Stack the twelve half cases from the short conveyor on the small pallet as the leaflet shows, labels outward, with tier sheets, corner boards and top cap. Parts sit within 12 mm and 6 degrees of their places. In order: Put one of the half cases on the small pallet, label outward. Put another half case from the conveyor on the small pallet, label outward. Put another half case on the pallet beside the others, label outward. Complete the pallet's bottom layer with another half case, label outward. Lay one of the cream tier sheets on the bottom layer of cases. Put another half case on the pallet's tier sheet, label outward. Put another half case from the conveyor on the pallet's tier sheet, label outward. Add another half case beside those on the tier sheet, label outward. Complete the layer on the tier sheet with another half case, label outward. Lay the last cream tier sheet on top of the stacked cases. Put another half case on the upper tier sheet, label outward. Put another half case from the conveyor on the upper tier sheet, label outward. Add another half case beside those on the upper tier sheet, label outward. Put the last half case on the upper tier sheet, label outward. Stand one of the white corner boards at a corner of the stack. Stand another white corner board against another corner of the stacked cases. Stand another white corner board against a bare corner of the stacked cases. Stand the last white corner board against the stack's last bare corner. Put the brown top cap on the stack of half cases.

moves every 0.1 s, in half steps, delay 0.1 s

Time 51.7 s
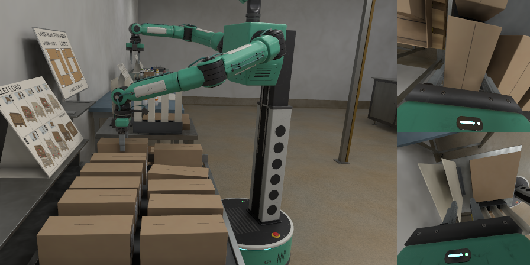C515 R394537782500600500599500511033e482481819 L424608567502600499511499401081e512526556

L503392519501512503500e500452483
L506418535500526500500e496464494
L507450554500540500500e490478504
L508486576500554500500e483494515
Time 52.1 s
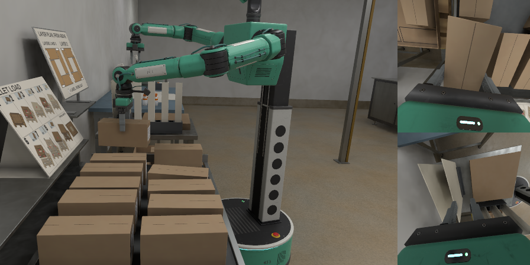C515 R395536783500600500599500511033e482481819 L424589575501600499493500400081e513516552

L510508590499564502500e478506523
L513522598501570503500e476514527
L512524601502570501500e473516535
L512526599500570500500e472518538
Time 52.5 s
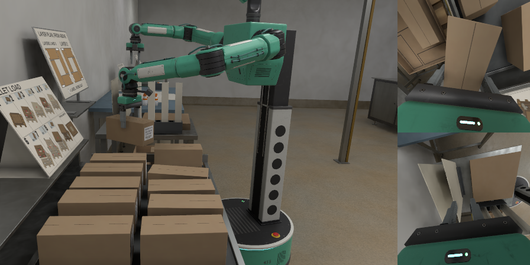C515 R395537783500600500599500511033e482481819 L426593592500600500451500413081e510517555

L512526601500570500500e467518545
L512526599500572500500e469518546
L511526597501570503500e468516548
L512530591501564503500e469520550
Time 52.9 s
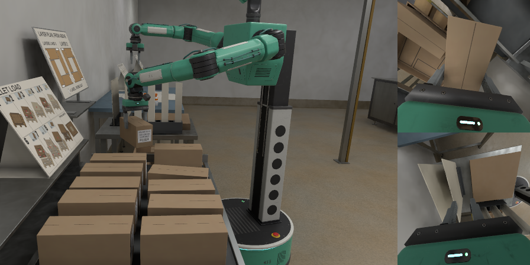C515 R395537783500600500599500511033e482481819 L428601616500600500411500455081e503522565

L511538580500556500500e473524552
L508548557500542500500e479530548
L506558539501528503500e486534540
L505562519501514503500e494536532
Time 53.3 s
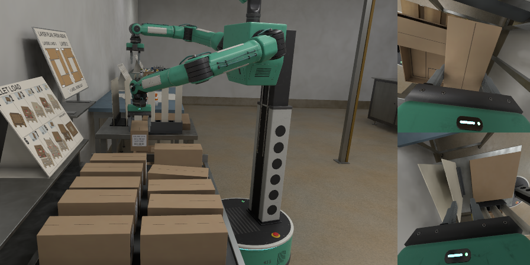C515 R395537783500600500599500511033e482481819 L429610629500600500401500485081e499526573

L504554506500504500500e498532527
L503538497e498524521
L503522497e499516514
L503506499e499508508
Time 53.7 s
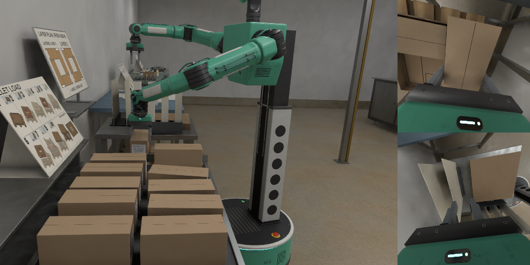C515 R395536783500600500599500511033e482481819 L429622630500600500401500489081e499532578

Le498502506
L503492499
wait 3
L506496502
L509498506
